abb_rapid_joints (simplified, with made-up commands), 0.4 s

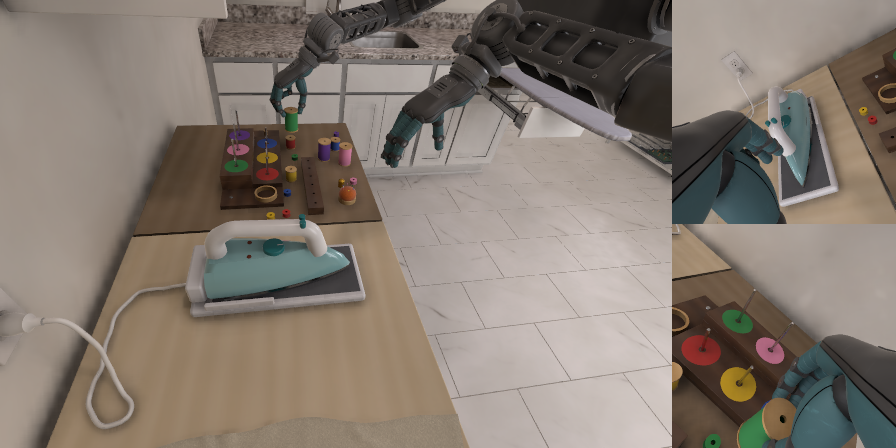R joints -7 63 -9 115 37 -57 39, 483 -400 145, 0 0 -100, 100 -9 0, 33, tips 15 21 125, 24 70 125, 6 69 125, -10 42 58. L joints 78 39 -94 136 38 -93 96, 395 60 254, 0 0 -100, -100 0 0, 96, tips 15 12 123, 21 -106 124, 4 -106 125, -13 -107 122. Torso joints 549. Base. Camera 778 494 567, -34 -65 -68, -91 42 6
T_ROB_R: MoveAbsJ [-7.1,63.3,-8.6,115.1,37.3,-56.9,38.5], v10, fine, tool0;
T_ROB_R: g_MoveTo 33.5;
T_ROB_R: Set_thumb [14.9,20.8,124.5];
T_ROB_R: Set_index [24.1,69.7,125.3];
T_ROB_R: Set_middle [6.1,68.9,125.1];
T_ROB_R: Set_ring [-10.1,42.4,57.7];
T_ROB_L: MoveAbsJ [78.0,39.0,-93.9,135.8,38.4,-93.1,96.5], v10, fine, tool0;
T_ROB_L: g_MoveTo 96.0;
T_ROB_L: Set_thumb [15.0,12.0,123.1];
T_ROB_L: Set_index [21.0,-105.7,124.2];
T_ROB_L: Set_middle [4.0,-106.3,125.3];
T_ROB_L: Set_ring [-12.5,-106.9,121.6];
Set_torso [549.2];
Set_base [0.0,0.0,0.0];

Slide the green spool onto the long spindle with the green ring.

T_ROB_R: MoveAbsJ [19.2,50.7,-21.4,105.5,35.4,-69.5,32.9], v300, fine, tool0;
T_ROB_R: g_MoveTo 18.0;
T_ROB_R: Set_thumb [15.9,32.7,122.4];
T_ROB_R: Set_index [23.0,64.1,124.3];
T_ROB_R: Set_middle [6.2,64.6,124.2];
T_ROB_R: Set_ring [-10.0,42.6,57.3];
T_ROB_L: MoveAbsJ [78.0,39.0,-93.9,135.8,38.4,-93.0,96.5], v10, fine, tool0;
Set_base [0.0,-0.1,0.0];
